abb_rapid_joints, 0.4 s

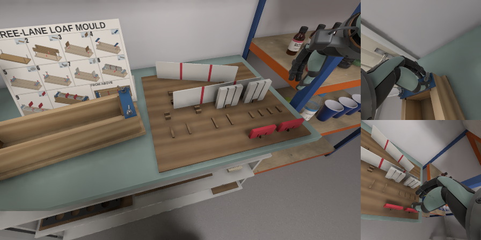R joints 128 92 -95 126 111 -91 99, 463 -262 252, 0 0 -100, 98 -18 0, 21, tips 13 22 105, 20 56 105, 6 56 105. L joints -54 143 27 65 144 -103 159, 443 594 120, 0 0 -100, 65 -76 0, 17, tips 12 -25 104, 20 -54 105, 5 -54 105. Torso joints 211. Base. Head 0 40. Camera 163 1 469, 65 0 -76, 0 -100 0
T_ROB_R: MoveAbsJ [127.9,92.5,-95.3,126.4,111.1,-90.7,98.9], vmax, fine, tool0;
T_ROB_R: g_MoveTo 21.0;
T_ROB_R: Set_thumb [13.0,22.4,104.8];
T_ROB_R: Set_index [20.2,55.9,105.4];
T_ROB_R: Set_middle [5.5,56.3,105.4];
T_ROB_L: MoveAbsJ [-54.3,143.0,26.9,64.9,143.7,-103.1,159.1], vmax, fine, tool0;
T_ROB_L: g_MoveTo 16.9;
T_ROB_L: Set_thumb [12.3,-24.8,104.1];
T_ROB_L: Set_index [20.0,-54.4,105.5];
T_ROB_L: Set_middle [5.4,-54.2,105.1];
Set_torso [211.2];
Set_base [0.0,0.0,0.0];
Set_head [0.0,40.1];

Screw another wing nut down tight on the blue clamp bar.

T_ROB_R: MoveAbsJ [127.8,92.4,-95.4,126.4,111.0,-90.7,98.9], vmax, fine, tool0;
T_ROB_R: Set_thumb [13.3,21.7,104.9];
T_ROB_R: Set_index [19.9,55.6,105.3];
T_ROB_R: Set_middle [5.7,56.6,105.4];
T_ROB_L: MoveAbsJ [-39.8,119.2,32.0,91.8,100.6,-84.6,123.4], vmax, fine, tool0;
T_ROB_L: g_MoveTo 16.8;
T_ROB_L: Set_thumb [12.6,-25.3,104.1];
T_ROB_L: Set_index [20.0,-53.7,104.9];
T_ROB_L: Set_middle [5.3,-53.8,105.6];
Set_base [0.0,0.1,0.0];
Set_head [-0.1,40.0];
